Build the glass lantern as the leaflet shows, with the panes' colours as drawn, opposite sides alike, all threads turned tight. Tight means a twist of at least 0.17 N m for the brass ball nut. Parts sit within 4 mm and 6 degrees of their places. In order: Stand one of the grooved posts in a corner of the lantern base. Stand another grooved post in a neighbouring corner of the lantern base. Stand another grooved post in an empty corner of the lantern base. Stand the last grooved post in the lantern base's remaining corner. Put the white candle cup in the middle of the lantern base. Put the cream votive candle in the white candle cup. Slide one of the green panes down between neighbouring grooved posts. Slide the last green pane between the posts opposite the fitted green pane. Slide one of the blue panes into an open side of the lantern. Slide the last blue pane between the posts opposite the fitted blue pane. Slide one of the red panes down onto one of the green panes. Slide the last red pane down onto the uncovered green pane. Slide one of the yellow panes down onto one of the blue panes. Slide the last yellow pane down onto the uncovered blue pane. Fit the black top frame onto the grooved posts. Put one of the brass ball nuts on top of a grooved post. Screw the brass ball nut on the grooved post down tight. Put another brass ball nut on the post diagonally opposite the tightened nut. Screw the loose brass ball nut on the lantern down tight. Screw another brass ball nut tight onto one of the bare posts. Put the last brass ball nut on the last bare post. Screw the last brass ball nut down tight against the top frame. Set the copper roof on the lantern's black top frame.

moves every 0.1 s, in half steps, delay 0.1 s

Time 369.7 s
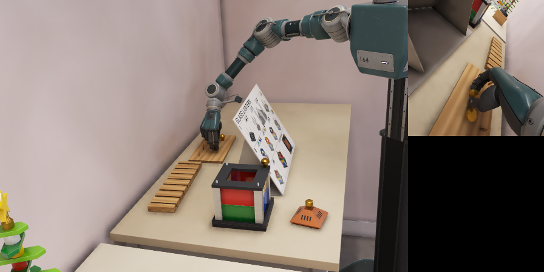C521 R495668664500600500472500404018t515529624i524561626m506563625r490541558l479540553e558564698

R494448477499498502500i498492497r500501499l500501499
R485446451500494500500t502516495i498491497m499492497r500502499
R475446426500490500500l500501499
R467450404500484500500
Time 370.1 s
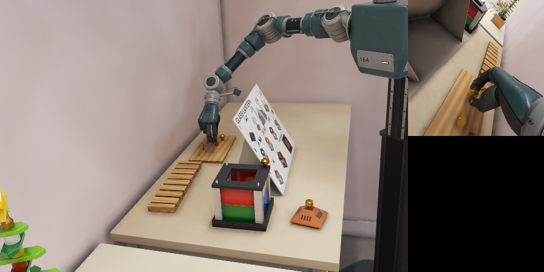C521 R492658657500600500474500403017t515529624i524561626m506563625r490542556l478542551e558561699

R463454390500480500500e454516458
R459460384500476500500
R460462382500476500500
R466466380500476500500
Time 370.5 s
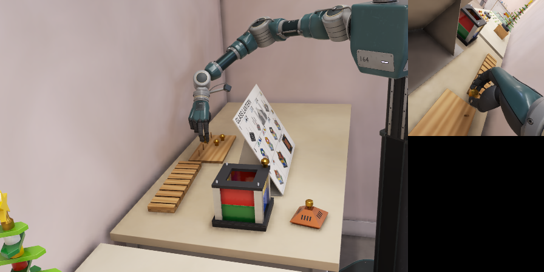C521 R484650637500600500487500401017t515530624i524561626m506563625r490543556l478542551e550564691

R468464380499474502500
R478464378499474502500e443510414
R485464377500476500500e448504410
R494464377500476500500e455502409
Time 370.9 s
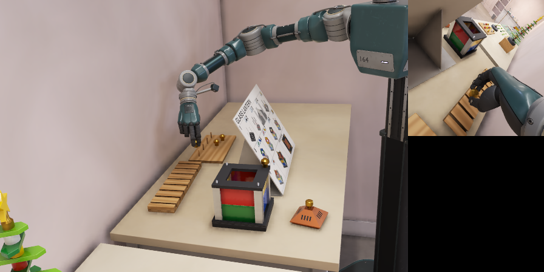C521 R476642608500600500508500400017t515530624i524561626m506563625r490543556l478542551e536568670

R503466378499476502500e461500410
R511466379499476502500
R520466380502474501500
R529466380502474501500
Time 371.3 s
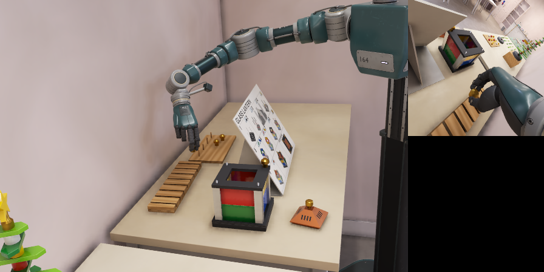C521 R477635582500600500526500403017t515530624i524561626m506563625r490543556l478542551e528567651

R536466379499476502500
R542468382499476502500e487494403
R546470382500476500500e495488398
R544474385500478500500e500492392
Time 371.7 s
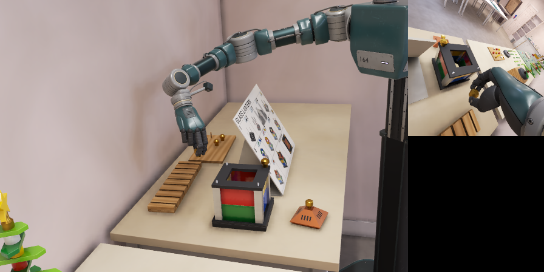C521 R484629556500600500544500410017t515530624i524561626m506563625r490543556l478542551e526566631

R543484392500482500500e508498394
R538494407500488500500
R528510429499492502500
R519522456
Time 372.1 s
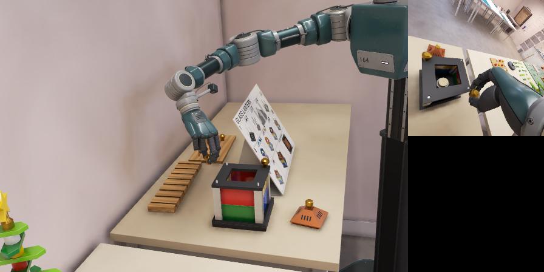C521 R491626534500600500554500416017t515530624i524561626m506563625r490543556l478542551e528566612

R511528479
R506522492
R505512498500500500500
hold
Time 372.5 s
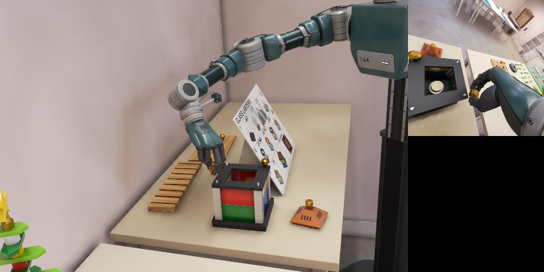C521 R493632530500600500555500416017t515530624i524561626m506563625r490543556l478542551e530569608

hold
hold
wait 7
R505498503
hold
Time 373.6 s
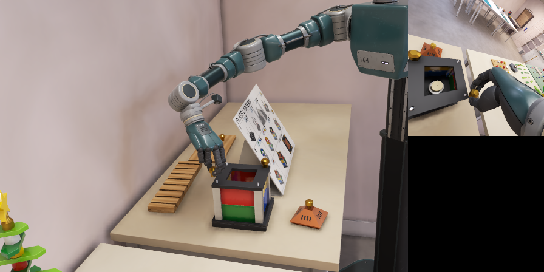C521 R493632530500600500555500416017t515530624i524561626m506563625r490543556l478542551e530569608

hold
hold
R512506504
R516514508
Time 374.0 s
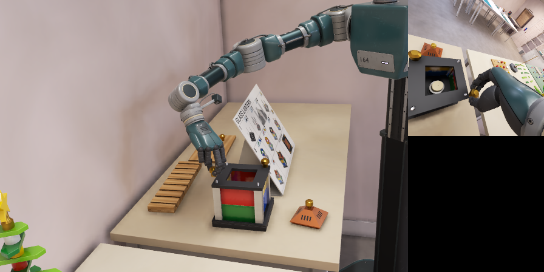C521 R493632530500600500555500416017t515530624i524561626m506563625r490543556l478542551e530569609

R511518508
R507514504
R507512499
R505510498
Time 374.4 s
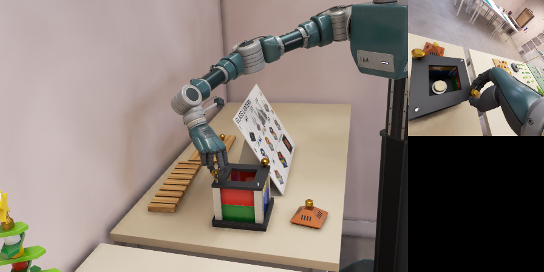C521 R495636531500600500555500416017t515530624i524561626m506563625r490543556l478542551e530571611

R504506500
hold
hold
hold
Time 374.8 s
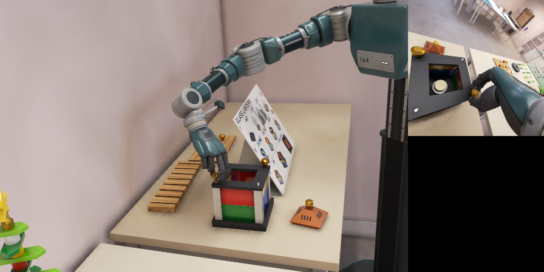C521 R495637531500600500555500416017t515530624i524560626m506563625r490543556l478542551e530572611

R506498501
R504500500
hold
hold
R504500500502536501500e489492542
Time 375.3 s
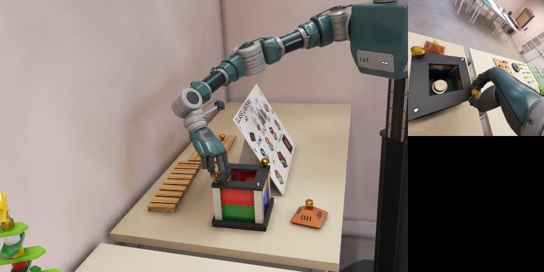C521 R495638531500600500555500416017t515529624i524560626m506563625r490543556l478542551e530572611

R505500498501572503500e477474578
R506500501497566501500
R506500501498534499500
hold
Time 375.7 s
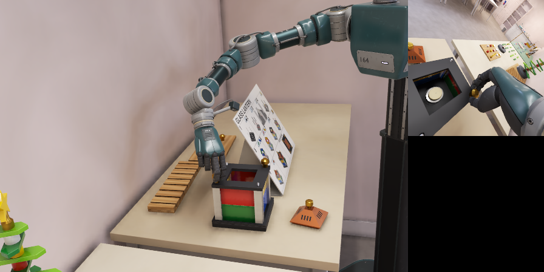C521 R495638531499600500519500402017t514529624i524560626m506563625r490543556l478542551e527567623

hold
hold
R506496501
R506492501
R504492500
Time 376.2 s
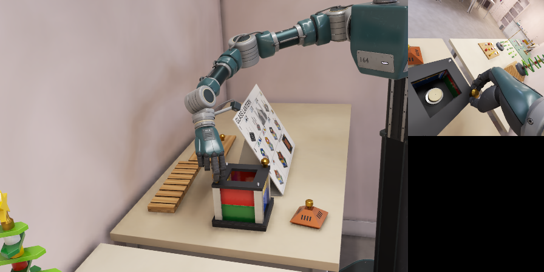C521 R495638531499600500518500402017t513529624i524560626m506563625r490543556l478542551e527567623

Rt505516496i498492497
hold
hold
R505496498500528500500t504521493i497489496m500489495e497480510
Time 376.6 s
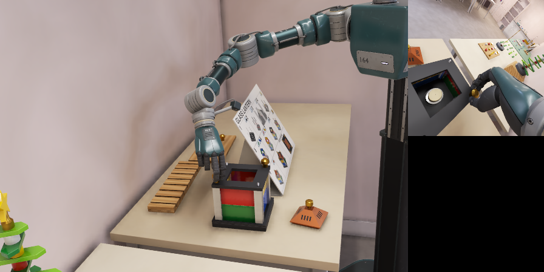C521 R495637531499600500518500402017t515530624i524560625m506563626r490543556l478542551e527567624

R505498498500558500500t503522492i497488495m500488494e493450514
R505500498498566499500
R505500498498556499500i498488496
R505500498501550498500
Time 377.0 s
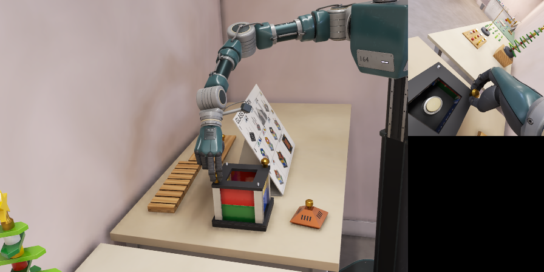C521 R495637531500600500477500403016t515531624i523560625m506564625r490543556l478542551e525556626

R505500498501546498500
R507500499500548500500e503466477
R507500499502554501500e501504494
R507500499502560501500e498536499
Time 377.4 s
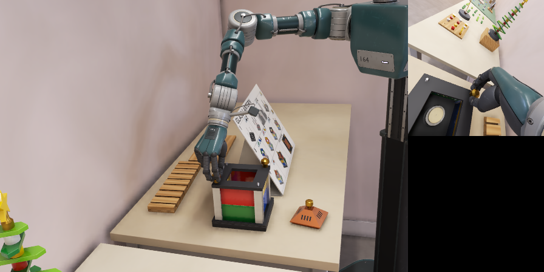C521 R495637531500600500444500417016t514531624i523560626m506564625r490543556l478542551e526549622

R505500498500560500500
R504500500500540500500
R504500500500516500500
Re500518500
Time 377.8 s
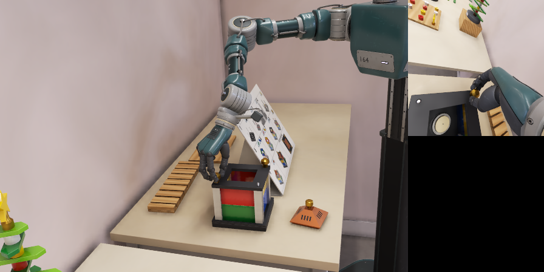C521 R495637530500600500423500437016t514531624i523560626m506564625r490543556l478542551e526553622

hold
hold
R505500498503542499500
R504500497503582499500t505521493i498488495m500486494e510512442
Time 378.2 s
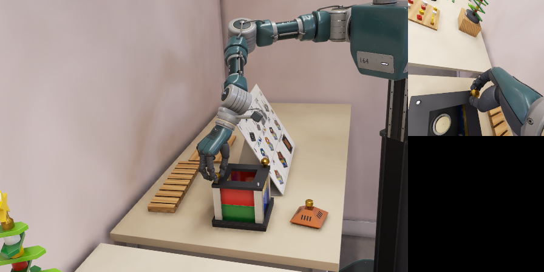C521 R495637531501600500416500446016t514531624i524560626m506564625r490543556l478542551e526555620

R502500496502600501500
R502500496502600501500e522518415
R501500498500602500500
R501500498500602500500
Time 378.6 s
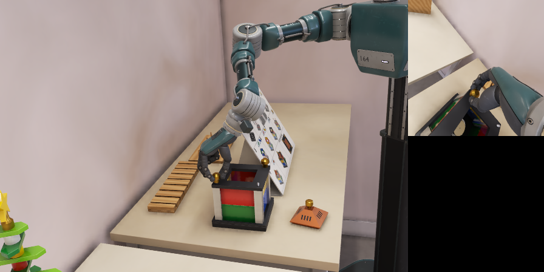C521 R494637530500600499401500515016t515530624i524559625m507564625r490543556l478542551e530559605

R501500498503602499500
R501500498503594499500e552532405
R503502499502560501500
R504500497500522500500
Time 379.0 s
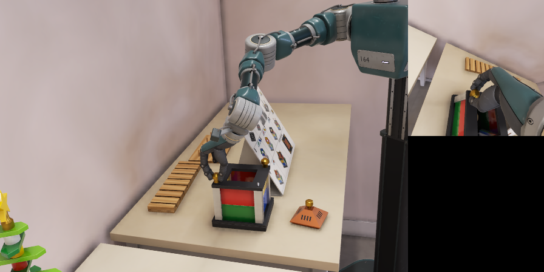C521 R494637530500600500428500570016t514530624i524559625m507564625r490543556l478542551e538565589

hold
hold
R508500502500502500500t503511497i499495498m499493498
R512498504500498500500t499500500i500500501m500499500
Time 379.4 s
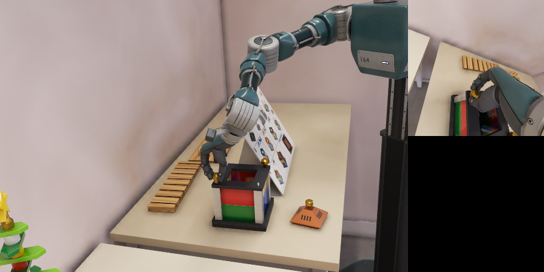C521 R494637530500600500430500571017t515530624i524560625m507564625r490543556l478542551e538565588

R510498503500458500500t499499500i500501500m500501500
R507500504500416500500t499498500m500501500e458472575
R507498504500392500500t499498500i499500499m500501499e456466592
R505498503500386500500t499498499i499501499m500503499e463468591
